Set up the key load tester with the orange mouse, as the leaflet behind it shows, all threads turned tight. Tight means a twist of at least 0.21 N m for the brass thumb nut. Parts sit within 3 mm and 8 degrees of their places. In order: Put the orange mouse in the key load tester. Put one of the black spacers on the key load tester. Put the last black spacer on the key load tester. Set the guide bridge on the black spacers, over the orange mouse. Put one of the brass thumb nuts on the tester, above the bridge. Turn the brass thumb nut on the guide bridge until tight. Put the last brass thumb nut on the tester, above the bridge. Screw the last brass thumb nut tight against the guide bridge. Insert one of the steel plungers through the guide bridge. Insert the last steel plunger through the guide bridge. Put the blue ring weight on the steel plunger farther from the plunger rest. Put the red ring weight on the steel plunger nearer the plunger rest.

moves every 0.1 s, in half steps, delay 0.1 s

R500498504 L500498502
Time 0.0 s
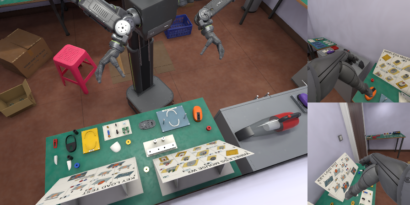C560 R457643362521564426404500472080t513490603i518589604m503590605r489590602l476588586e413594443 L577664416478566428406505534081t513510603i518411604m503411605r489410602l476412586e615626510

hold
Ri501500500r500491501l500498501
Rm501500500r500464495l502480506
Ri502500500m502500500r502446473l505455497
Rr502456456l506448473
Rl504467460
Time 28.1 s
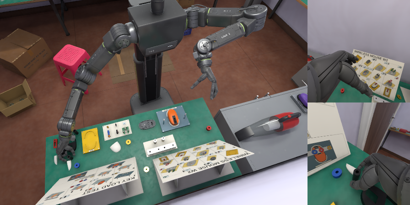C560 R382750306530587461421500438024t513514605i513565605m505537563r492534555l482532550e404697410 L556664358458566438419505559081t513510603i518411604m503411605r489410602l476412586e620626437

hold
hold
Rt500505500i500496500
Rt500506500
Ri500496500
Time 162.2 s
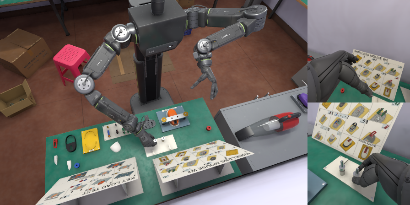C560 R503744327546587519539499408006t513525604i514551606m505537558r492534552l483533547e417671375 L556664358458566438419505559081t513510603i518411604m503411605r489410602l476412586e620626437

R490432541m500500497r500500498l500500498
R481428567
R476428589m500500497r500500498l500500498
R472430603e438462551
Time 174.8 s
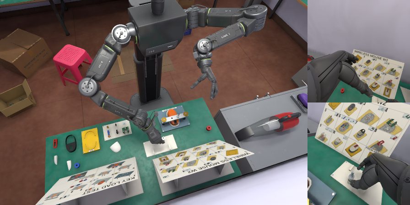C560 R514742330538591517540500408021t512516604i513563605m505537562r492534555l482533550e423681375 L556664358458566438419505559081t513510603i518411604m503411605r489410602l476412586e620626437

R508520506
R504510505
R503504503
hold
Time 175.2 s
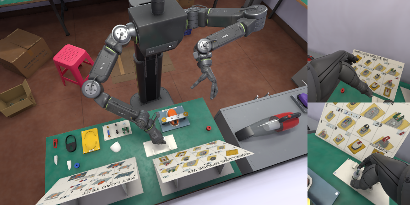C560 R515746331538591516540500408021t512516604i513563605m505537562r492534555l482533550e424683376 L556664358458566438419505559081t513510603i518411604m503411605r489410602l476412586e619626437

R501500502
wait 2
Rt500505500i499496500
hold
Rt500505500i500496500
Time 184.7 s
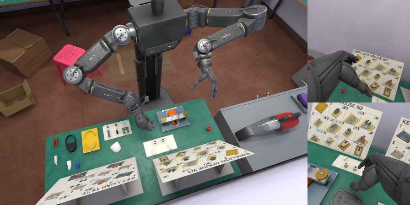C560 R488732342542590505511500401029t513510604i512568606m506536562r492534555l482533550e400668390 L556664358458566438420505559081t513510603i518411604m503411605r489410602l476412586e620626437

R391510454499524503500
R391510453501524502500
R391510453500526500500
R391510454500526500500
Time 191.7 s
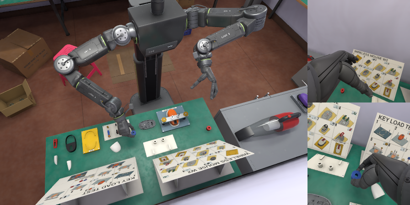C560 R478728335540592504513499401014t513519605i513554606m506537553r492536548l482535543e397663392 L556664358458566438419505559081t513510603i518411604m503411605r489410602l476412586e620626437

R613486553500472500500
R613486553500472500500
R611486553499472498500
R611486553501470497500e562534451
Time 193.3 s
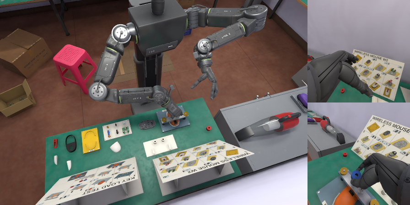C560 R538725363532591525561500421014t513519604i513555606m505537555r492535549l482534544e433682371 L556664358458566438419505559081t513510603i518411604m503411605r489410602l476412586e620626437

hold
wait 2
R498498501500498500500
hold
hold
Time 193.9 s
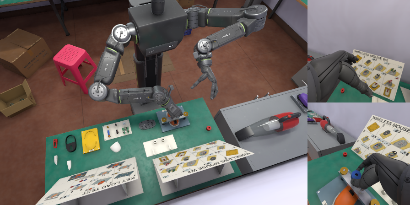C560 R538725363532591525562500422014t513519604i513555606m505537556r492535550l482534545e433682371 L556664358458566438419505559081t513510603i518411604m503411605r489410602l476412586e620626437

hold
R502500499501500502500
R506502498500500506500
R508504498500500508500
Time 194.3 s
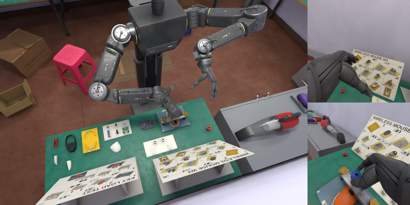C560 R538725363530592525562501422014t513519604i513555606m505537556r492535550l482534545e434682370 L556664358458566438419505559081t513510603i518411604m503411605r489410602l476412586e620626437

R508506498500500508500
R504510499
R501516502
R497524503
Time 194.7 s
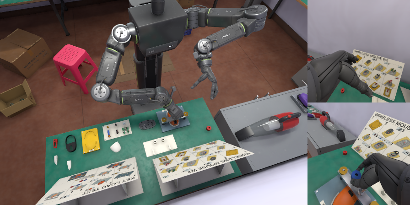C560 R539728362527593526562503422014t513519604i513555606m505537556r492535550l482534545e436682369 L556664358458566438419505559081t513510603i518411604m503411605r489410602l476412586e620626437

R495528504
R495528504
R497522503
R499516503
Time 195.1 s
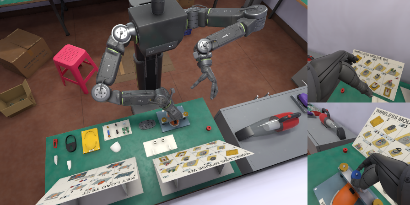C560 R538733362527593525562503422014t513519604i513555606m505537556r492535550l482534545e436684371 L556664358458566438419505559081t513510603i518411604m503411605r489410602l476412586e620626437

R501510502
hold
hold
R499500503
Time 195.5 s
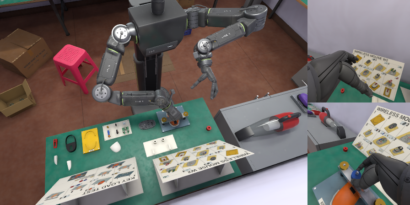C560 R539734362527593525562503422014t514519604i513555606m505537556r492535550l482534545e436685371 L556664358458566438419505559081t513510603i518411604m503411605r489410602l476412586e620626437

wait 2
Rt500502500i500497499
Rt500499500i500499500
Ri500501500
Rt500498500i500502500
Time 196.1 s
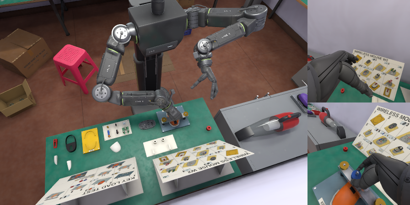C560 R538734362527593525562503422016t514518604i513556606m505537556r492535550l482534545e436685371 L556664358458566438419505559081t513510603i518411604m503411605r489410602l476412586e620626437

Rt500498500i500503500
Rt500497500i500503500
Rt500492500i500511500m500500502r500500502l500500501
Rt500492500i500511499m500499503r500499503
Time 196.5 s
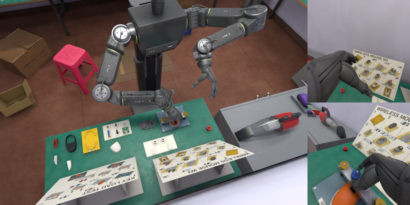C560 R538734362527593525562503422022t513514604i513560606m505537556r492535550l482534546e436685371 L556664358458566438419505559081t513510603i518411604m503411605r489410602l476412586e620626437

Rt500495500m500500504r500498503l500500501
Rt499499500m500500504r500499503l500500501
Rm500500503l500500501
Rl500500501
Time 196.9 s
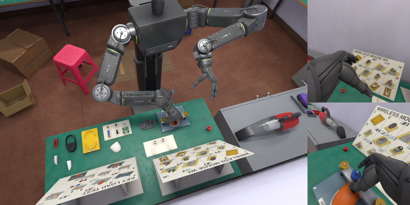C560 R539734362527593525562503422030t513510604i513569605m505537562r492533554l482534547e436685371 L556664358458566438419505559081t513510603i518411604m503411605r489410602l476412586e620626437

Rr500501501l500499503
hold
hold
R501496502
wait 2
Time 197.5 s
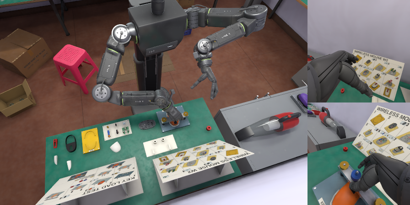C560 R539734362527593525562503422030t513510604i513569605m505537562r492534555l482533550e436685371 L556664358458566438419505559081t513510603i518411604m503411605r489410602l476412586e620626437

R499498503
hold
hold
R501480497500502500500 L536498520501506497500
R508464498499504498500 L573498540505510496500
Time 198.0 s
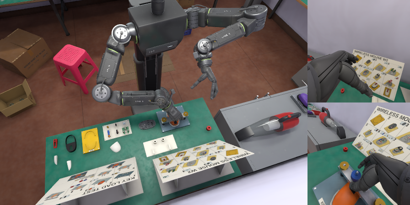C560 R538733362527593525562503421030t513510604i513569605m505537562r492534555l482533550e436685371 L558664359458567438420505560081t513510603i518411604m503411605r489410602l476412586e621626439

R538466507503506495500 L599498555507514496500e561526628
R571484518504510492500e562516491 L604498557507514496500
R597502514505514490500e587530496 L603498556507514496500
R605514501505518488500e597536503 L601498554509514495500
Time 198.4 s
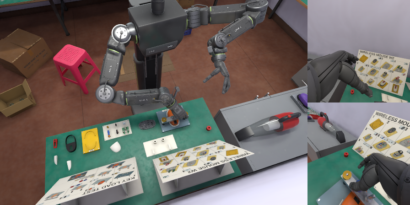C560 R552729364534591526556503417030t513510604i513569605m505537562r492534555l482533550e445687369 L579664370454571446427504568081t513510603i518411604m503410605r489410602l476412586e631632463

R604524476504518486500e595534508 L600498552509514495500
R596532453504518486500 L598498553508514493500
R590536438504516486500 L598498553506514494500
R587538435504516486500 L598498553506516494500
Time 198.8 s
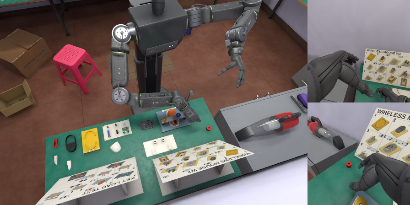C560 R571735355543587525547502412030t513510604i513569605m505537562r492534555l482533550e463692371 L598664380452575454433503574081t513510603i518411604m503410605r489410602l476412586e633641485

R574546441504518486500 L598498553506516494500
R557552455502516487500 L596498554508516491500
R531540473501512491500 L596498554508514491500
L596498554506514492500
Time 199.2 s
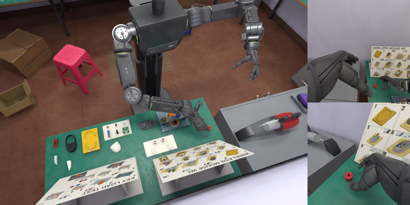C560 R581743348551583523540501408030t513510604i513569605m505537562r492534555l482533550e475696375 L617665390451578462440502580081t513510603i518411604m503410605r489410602l476412586e631649498

R499504496 L596498554506514492500
L591496549506514492500
L561496533505510494500
L526498517
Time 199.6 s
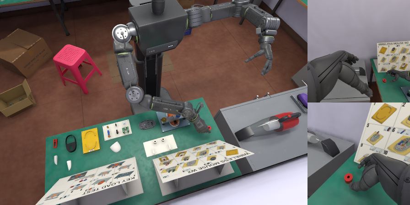C560 R581743347551583523539501408030t513510604i513569605m505537562r492534555l482533550e476696376 L631664397451581467446501584081t513510603i518411604m503410605r489410602l476412586e629653503

hold
hold
hold
hold
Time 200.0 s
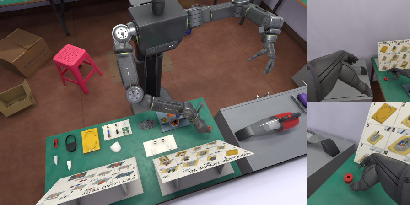C560 R581743347551583522539501408030t513510604i513569605m505537562r492534555l482533550e476696376 L632664398451581468447501585081t513510603i518411604m503410605r489410602l476412586e629653503

hold
L496498501
L494496500
hold
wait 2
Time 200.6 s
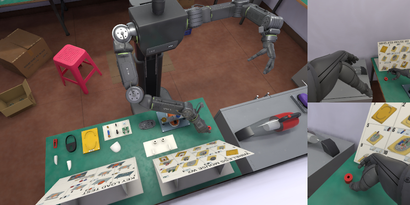C560 R581743347551583522539501408030t513510604i513569605m505537562r492534555l482533550e476696376 L631664398451581468447501585081t513510603i518411604m503410605r489410602l476412586e629652503

hold
R510518505499500498500
R522538510
R527546512
R523538512497500499500e537506518
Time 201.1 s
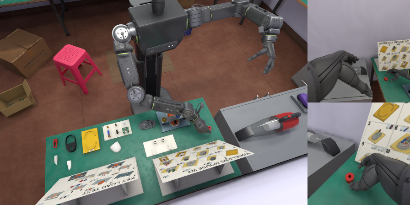C560 R584747348552582523539500408030t513510604i513569605m505537562r492534555l482533550e480698379 L631664398451581468447501585081t513510603i518411604m503410605r489410602l476412586e629652503

R516528510
R508516506
R503510503500500500500
hold
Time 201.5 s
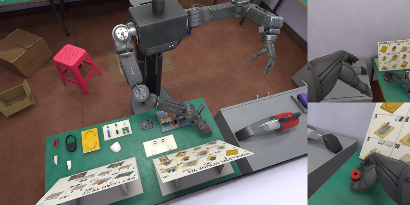C560 R587753349552582522539499408030t513510604i513569605m505537562r492534555l482533550e484698381 L631664398451581468447501585081t513510603i518411604m503410605r489410602l476412586e629652503

hold
R499498503
hold
hold
hold
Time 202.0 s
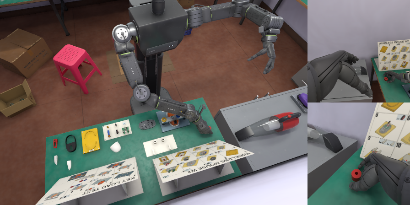C560 R587753350552583522540499408030t513510604i513569605m505537562r492534555l482533550e484699381 L631664398451581468447501585081t513510603i518411604m503410605r489410602l476412586e629652503

hold
hold
R496498501
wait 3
Rt500505500i500495500
hold
Rt500505500i500495500
Rt500504500i500496500
Rt500504500i500496500
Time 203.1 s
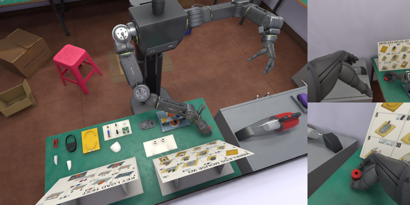C560 R587753350552583522540499408023t513515604i513564605m505537562r492534555l482533550e484699381 L631664398451581468447501585081t513510603i518411604m503410605r489410602l476412586e629652503

Rt500504500i500496500
Rt500504500
Rt500504500i500497500
Rt500504500i500497500
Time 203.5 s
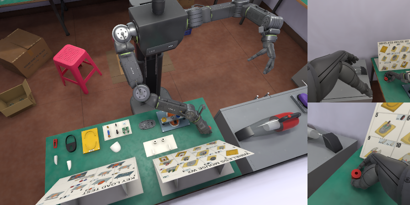C560 R587753350552583522540499408016t513520604i513559605m505537562r492534555l482533550e484699381 L631664398451581468447501585081t513510603i518411604m503410605r489410602l476412586e629652503

Rt500504500i500497500
Rt500499500i500497500
Rt500503499
Rt501508498i501493499m500500498r500500498l501500498
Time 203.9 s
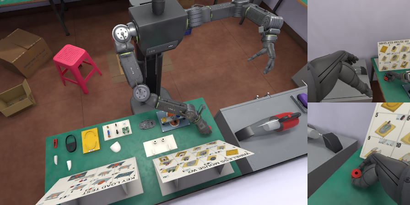C560 R587753350552583522540499408014t513520605i513558605m505537562r492534555l482533550e484699381 L631664398451581468447501585081t513510603i518411604m503410605r489410602l476412586e629652503

Rt501510498i501493498m500500497
R494488502t501510498i501492498r500500498
R492472502m500500497r500500498l500500498
R480454504r500500498
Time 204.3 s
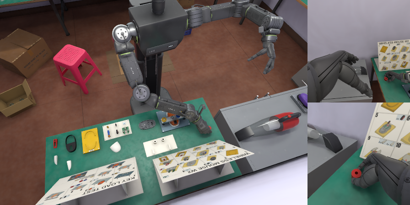C560 R587751350552583522540499408012t513523604i513557605m505537559r492534553l482533548e483698380 L632664398451581468447501585081t513510603i518411604m503410605r489410602l476412586e629652503

R461444508m500500497r499500498l500500498
R438434511r499500498l501500498
R423428514
R413426517m500500498r500500498l500501498e405480471
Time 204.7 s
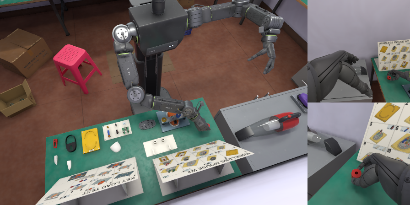C560 R579742351552583521539499408012t513523604i513557605m505537556r491534551l482533546e470697376 L631664398451581468447501585081t513510603i518411604m503410605r489410602l476412586e629652503

R407426519
R405428519
R402434520m500501498r500501498l500501499
R395446520
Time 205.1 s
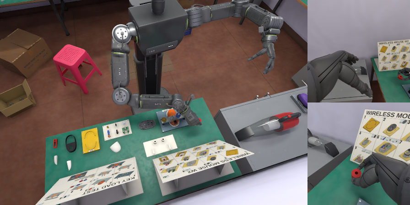C560 R561727354552583521539499408012t513523604i513557605m505537554r492534549l482534544e452693372 L631664398451581468447501585081t513510603i518411604m503410605r489410602l476412586e629652503

R390462522e392470503
R388476523
R390484522
R402492520503498501500
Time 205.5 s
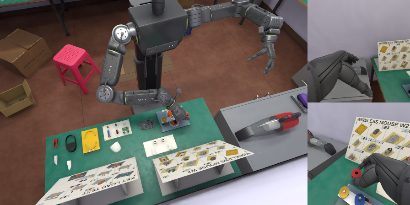C560 R543722358552583521539499408012t513523604i513557605m505538553r492535547l482535543e432688374 L631664398451581468447501585081t513510603i518411604m503410605r489410602l476412586e629653503

R419502517
R445510511
R468514506
R484512503
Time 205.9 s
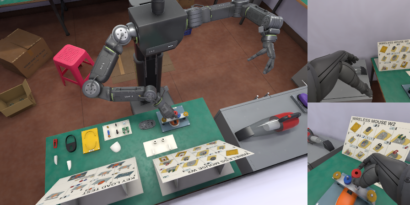C560 R530722360552583522540500408012t513523604i513557605m505538553r492535547l482535543e422685378 L631664398451581468447501585081t513510603i518411604m503410605r489410602l476412586e629653503

R492508502
hold
hold
hold
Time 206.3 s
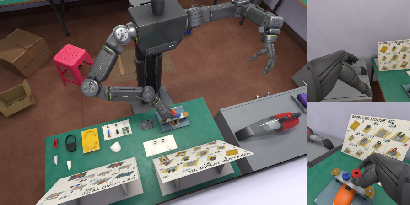C560 R529724361552583523540500408012t513523604i513557605m505538553r492535547l482535543e421686379 L631664398451581468447501585081t513510603i518411604m503410605r489410602l476412586e629653503

R497502499504500499500
R495504497506500498500
R494506495508500498500
R495506497508502498500
R495512497
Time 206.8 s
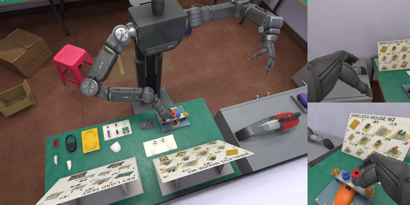C560 R528725360553581526540504408012t513523604i513557605m505538553r492535547l482535543e421685379 L631664398451581468447501585081t513510603i518411604m503410605r489410602l476412586e629653503

R496518501502500499500
R497522503
R497520505
R499518503
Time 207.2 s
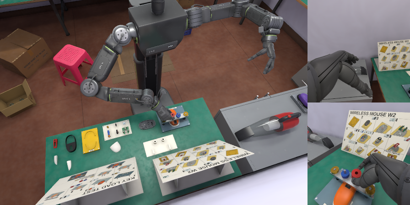C560 R528728360553581527540504408012t513523604i513557605m505538553r492535547l482535543e421687380 L631664398451581468447501585081t513510603i518411604m503410605r489410602l476412586e629653503

R499516503
R499514504
R499512504
R499510504
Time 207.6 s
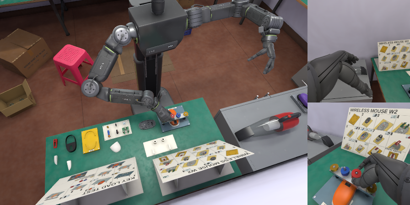C560 R528732360553581527540504408012t513523604i513557605m505538553r492535547l482535543e421688381 L631664398451581468447501585081t513510603i518411604m503410605r489410602l476412586e629653503

R499510503
hold
hold
hold
